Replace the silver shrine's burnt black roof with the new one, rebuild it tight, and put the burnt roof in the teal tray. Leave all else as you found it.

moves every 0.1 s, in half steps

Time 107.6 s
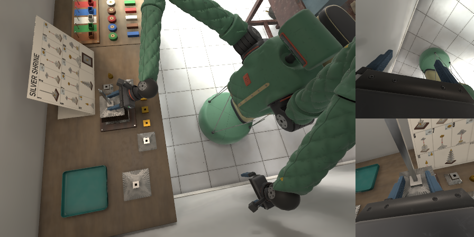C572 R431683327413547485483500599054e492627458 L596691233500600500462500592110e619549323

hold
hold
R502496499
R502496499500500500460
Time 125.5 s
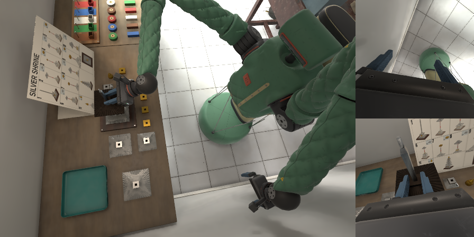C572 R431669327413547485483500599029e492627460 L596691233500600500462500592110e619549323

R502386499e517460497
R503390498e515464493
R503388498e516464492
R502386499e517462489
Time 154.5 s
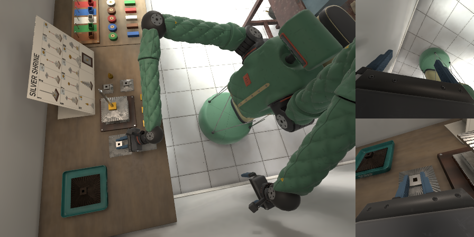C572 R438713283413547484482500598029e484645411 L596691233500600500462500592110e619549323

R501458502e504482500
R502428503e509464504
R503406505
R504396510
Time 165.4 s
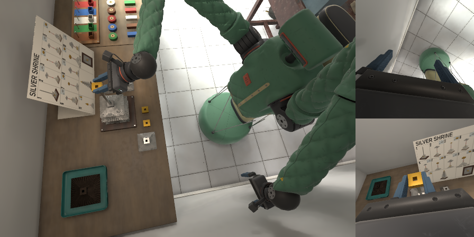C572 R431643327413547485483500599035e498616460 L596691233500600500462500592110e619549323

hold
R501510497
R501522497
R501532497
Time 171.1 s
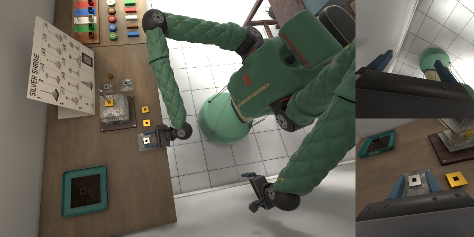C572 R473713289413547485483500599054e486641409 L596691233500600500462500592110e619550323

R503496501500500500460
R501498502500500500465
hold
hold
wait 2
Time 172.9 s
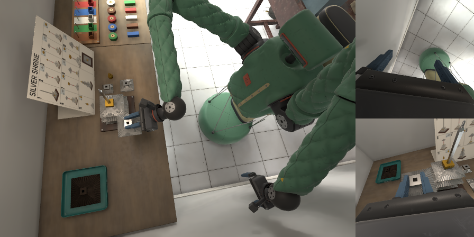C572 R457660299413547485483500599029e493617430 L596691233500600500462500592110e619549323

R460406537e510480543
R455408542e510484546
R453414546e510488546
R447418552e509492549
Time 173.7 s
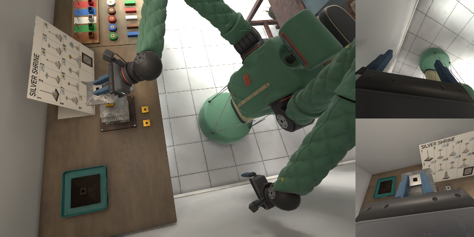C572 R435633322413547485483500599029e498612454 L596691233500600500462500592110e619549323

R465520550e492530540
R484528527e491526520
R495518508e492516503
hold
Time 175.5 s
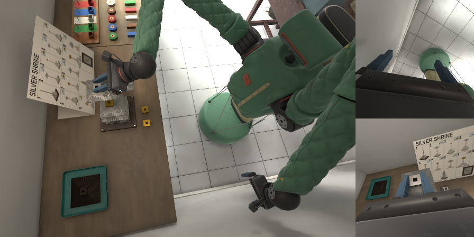C572 R431643327413547485483500599029e497618460 L596691233500600500462500592110e619550323

R502542499e488520496
R503552501e488522496
R503566498e483532496
R503578498e480540494
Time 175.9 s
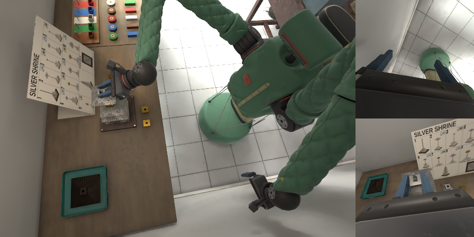C572 R431656327413547485483500599029e495623460 L596691233500600500462500592110e619549323

R502584499e479542489
R502576499e482538494
R504556500e486532492
R504534500e489522490
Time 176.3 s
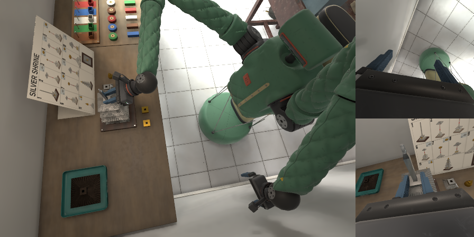C572 R431671327413547485483500599029e492629460 L596691233500600500462500592110e619549323

R502516499
hold
hold
R502498499500500500525
hold
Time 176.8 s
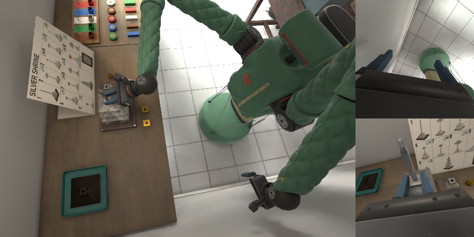C572 R431673327413547485483500599030e491630460 L596691233500600500462500592110e619549323

hold
hold
R514490500
R531482504
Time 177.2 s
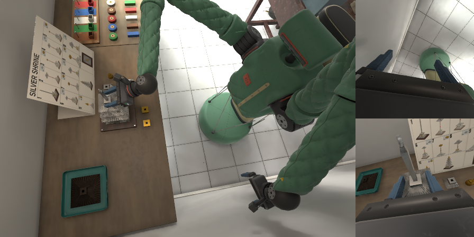C572 R431673327413547485483500599054e491630460 L596691233500600500462500592110e619549323

R554478504
R575482500e505484497
R590502489e501486483
R593530475e491500463
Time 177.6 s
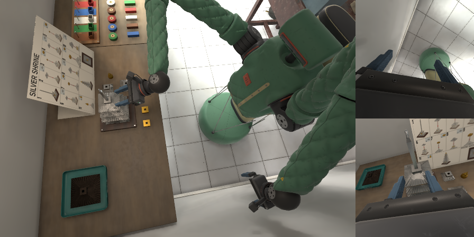C572 R446670327413546485483500599054e493627460 L596691234500600500462500592110e619549323

R588556466e483514447
R579570465e480520442
R572578464e478526438
R567582468e478534434
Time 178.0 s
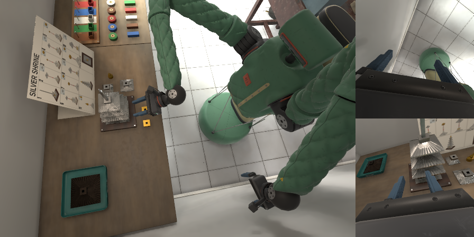C572 R463685320413547485483500599054e489630449 L596691233500600500462500592110e619550323

R557586471e477542437
R547590473e478548438
R529582479e480546453
R509566487e485540469
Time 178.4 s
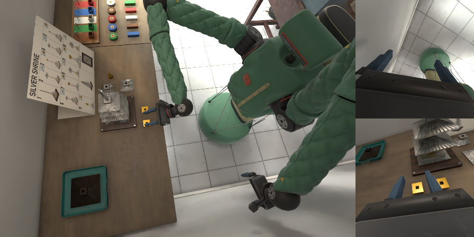C572 R472704314413547485483500599054e485638436 L596691233500600500462500592110e619549323

R496538493e490528487
R497514499e495514496
hold
hold
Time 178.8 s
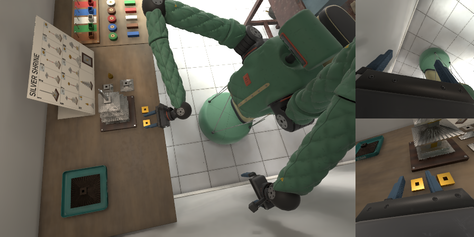C572 R472709314413547485483500599054e484641435 L596691233500600500462500592110e619549323

R500496500
hold
hold
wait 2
R501496502
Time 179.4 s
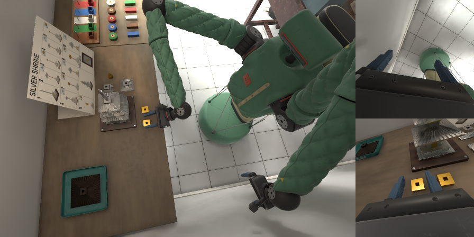C572 R471709314413547485483500599054e484641435 L596691233500600500462500592110e619549323

hold
R501496502
hold
hold
R502514499500498500500
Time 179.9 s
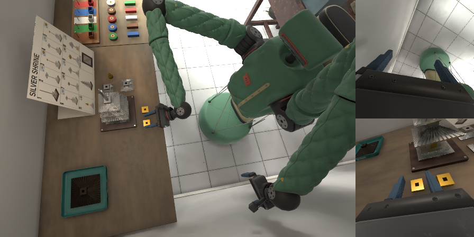C572 R471709314413547485483500599054e484641435 L596691233500600500462500592110e619549323

R500530500
R501536502
R501534502500498500500
R503520501
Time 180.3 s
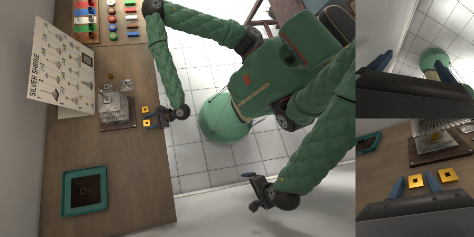C572 R471716314413547484482500598054e483645434 L596691233500600500462500592110e619549323

R502504499498500501460
R502498499498500501460e500500496
R501498502500500500460
R503496501500500500460
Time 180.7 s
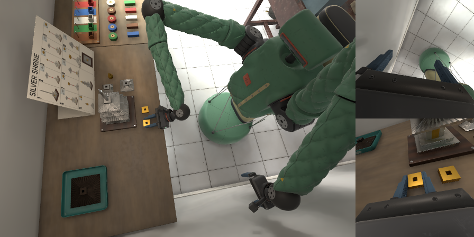C572 R471717314413547484482500598035e483645434 L596691233500600500462500592110e619549323

hold
hold
hold
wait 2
R501478502
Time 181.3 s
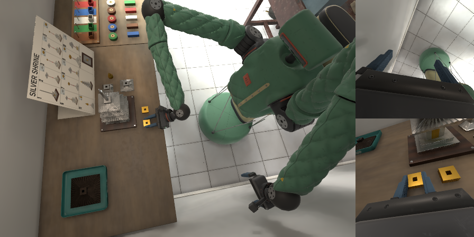C572 R471717314413547484482500598035e483645434 L596691233500600500462500592110e619549323

R501456502
R498426504e511464517
R495406508e514454526
R492394510e517452532
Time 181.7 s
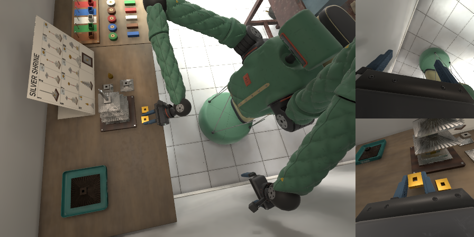C572 R470701315413547484482500598035e485638438 L596691233500600500462500592110e619549323

R487392510e517456532
R481390512e518456533
R478392514e520460535
R476394515e520464535
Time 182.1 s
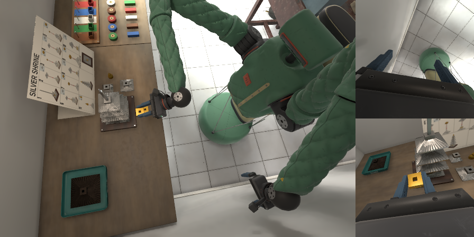C572 R466678317413547484482500598035e490627446 L596691233500600500462500592110e619549323

R472394515e520466532
R466396517500502500500e518470529
R460398515e517474527
R454400517e514480526
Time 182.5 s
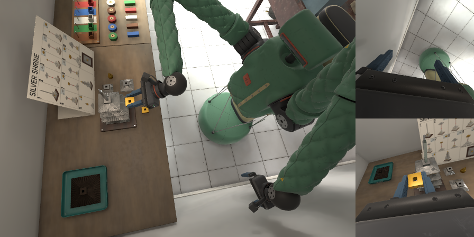C572 R458657321413547484482500598035e495619453 L596691233500600500462500592110e619550323

R448408518e512484523
R436414519e509490522
R426426521e506498517
R418452520e499508513
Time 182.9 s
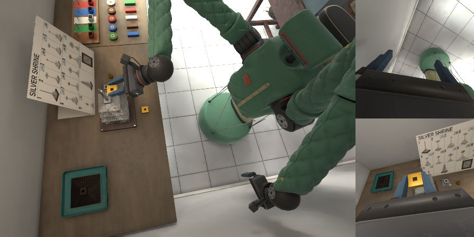C572 R443641325413547484483500598035e497616459 L596691233500600500462500592110e619549323

R415474518e493516507
R438504510499500503500
R464520506
R489518502
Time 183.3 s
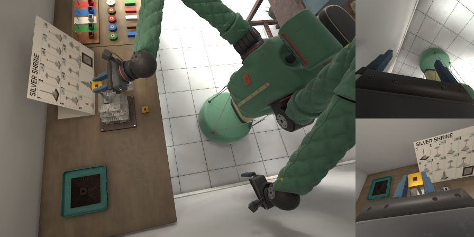C572 R431642328413546484483500598035e496619461 L596691233500600500462500592110e619549323

R500504500
hold
hold
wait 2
R503498498
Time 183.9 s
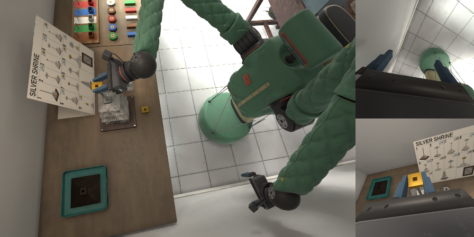C572 R431643328413546484483500598035e496620461 L596691233500600500462500592110e619549323

R504498495
hold
hold
hold
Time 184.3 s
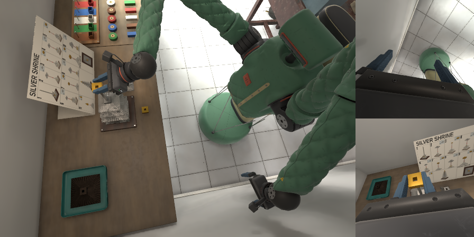C572 R431643327413546484483500598035e496620461 L596691233500600500462500592110e619549323

R501508502
R501522502
R502532499
R502536499e490518492
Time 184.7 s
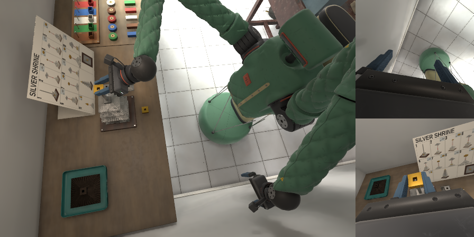C572 R431648327413546484483500598035e495622461 L596691233500600500462500592110e619549323

R502546499e490520492
R504556500e487526494
R504570500e482534490
R502574499e482536490
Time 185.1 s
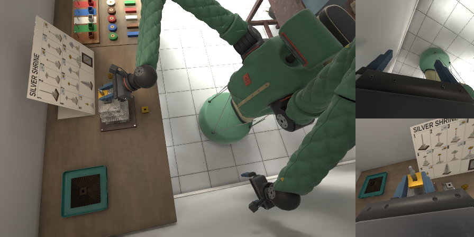C572 R431662327413546484483500598035e493626461 L596691233500600500462500592110e619549323

R502560499
R504540500
R504516500
hold
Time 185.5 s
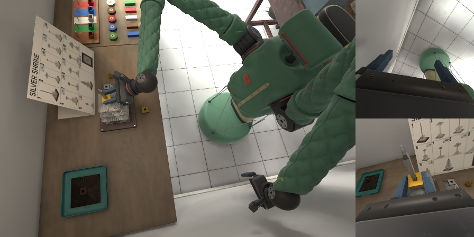C572 R431670327413546484483500598035e491631461 L596691233500600500462500592110e619549323

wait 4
R502494499
hold
hold
hold
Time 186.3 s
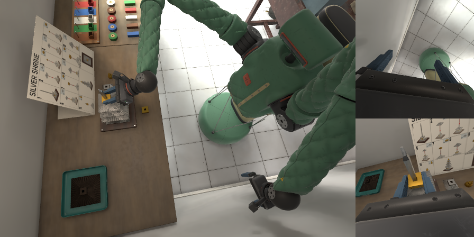C572 R431669327413546484483500598035e491631461 L596691233500600500462500592110e619549323

R503496498500502500519
hold
R503496498500500500500
hold
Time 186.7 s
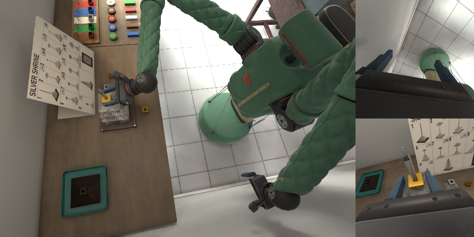C572 R431669327413546485483501599054e491630460 L596691233500600500462500592110e619549323

R513492501
R529486505
R550478516e507490512
R566474530e513486525
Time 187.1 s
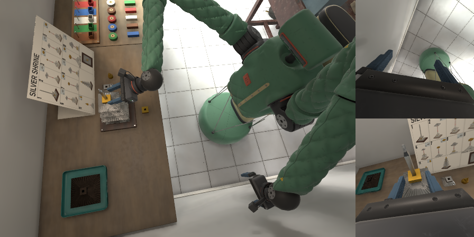C572 R436667329413546485483501599054e492629462 L596691233500600500462500592110e619549323

R570486551e515494547
R558508577e517512569
R538532592e517530584
R520550592e517542584
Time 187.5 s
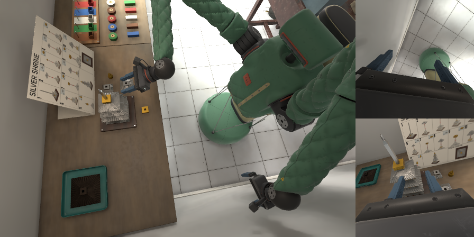C572 R448670346413546485483501599054e497630477 L596691234500600500462500592110e619549323

R506564588e517550579
R495572583502502499500e515556573
R488578576e514558567
R481582568e513558558
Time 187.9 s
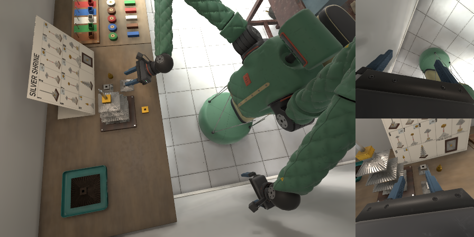C572 R447686363413547485484500599054e501641494 L596691233500600500462500592110e619549323

R477584557e510556546
R469586545e505552530
R469578529e499544517
R474562514e493534500
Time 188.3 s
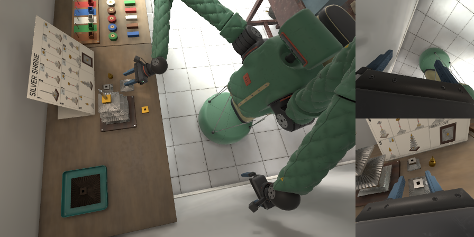C572 R440704372413547486484500599054e503651502 L596691233500600500462500592110e619549323

R487534501
R496514498
hold
hold
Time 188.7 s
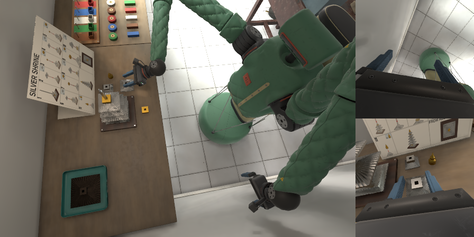C572 R438708372413547486484500599054e502653501 L596691233500600500462500592110e619549323

hold
hold
R502506499
R502516499
R502520499
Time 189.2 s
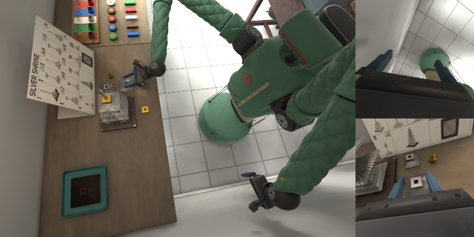C572 R438710372413547486484500599054e502654501 L596691233500600500462500592110e619549323

R502520499
hold
R502500499500498500460
R503496501500498500460
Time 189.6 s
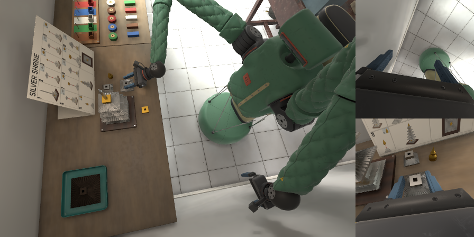C572 R438713372413547485483500599050e501656501 L596691233500600500462500592110e619549323

R503496501500500500460
R502496499500500500461
hold
hold
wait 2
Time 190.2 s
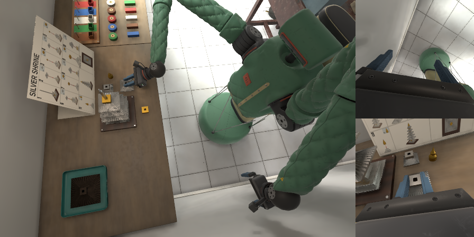C572 R438712372413547485483500599029e501656501 L596691233500600500462500592110e619549323

R502476499e501486497
R503452498e503478498
R500420493e505468497
R498400489e506462494
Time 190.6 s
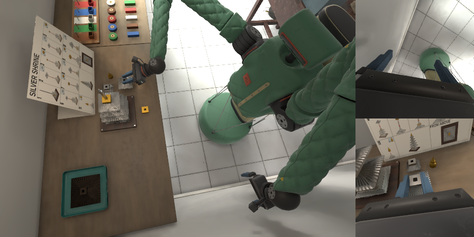C572 R438701371413547485483500599029e503652502 L596691233500600500462500592110e619549323

R497390483e503456486
R494388480e502456480
R493386474e500454477
R494386471e498454471
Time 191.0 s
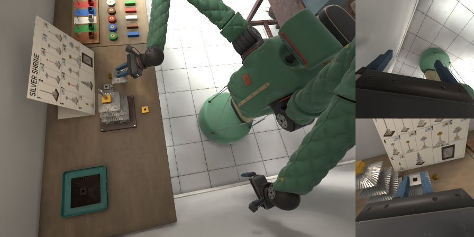C572 R436678367413547485483500599029e504641499 L596691233500600500462500592110e619549323

R494388468e497452464
R494388464e496454463
R495394458e493454455
R494392452e493450448
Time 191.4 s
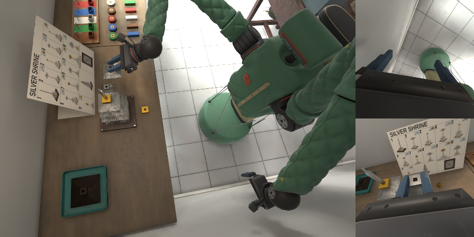C572 R434655359413547485483500599029e504631492 L596691233500600500462500592110e619549323

R492396446e491452440
R492404439e489454434
R493416429e486456421
R495426416e484460411
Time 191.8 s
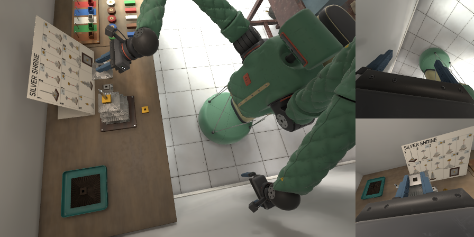C572 R432636345413547485483500599029e502620479 L596691233500600500462500592110e619549323

R496456406e479472402
R497488408e477486406
R498516433e479502433
R500528462
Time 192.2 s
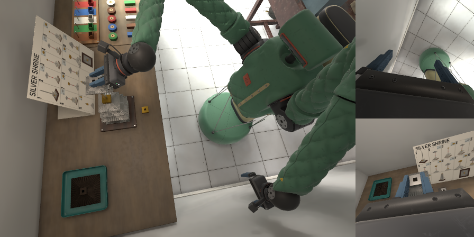C572 R431636328413547485483500599029e499615462 L596691233500600500462500592110e619550323

R501520487
R503504498
hold
hold
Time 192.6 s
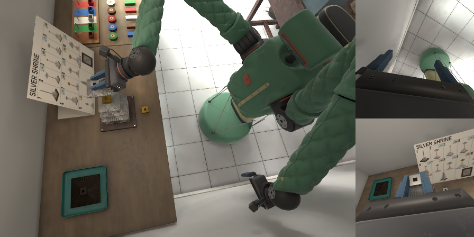C572 R431638327413547485483500599029e498616460 L596691234500600500462500592110e619550323

R503508498
R503522498
R503530501
R503532501
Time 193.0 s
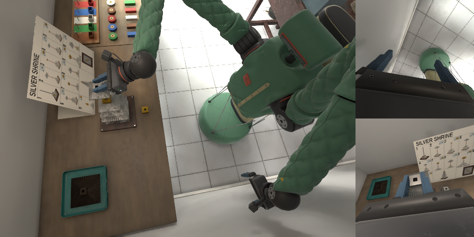C572 R431642327413547485483500599029e497618460 L596691233500600500462500592110e619550323

R503538501e489518493
R503548498e489520493
R503558498e486526492
R502562499e483532492
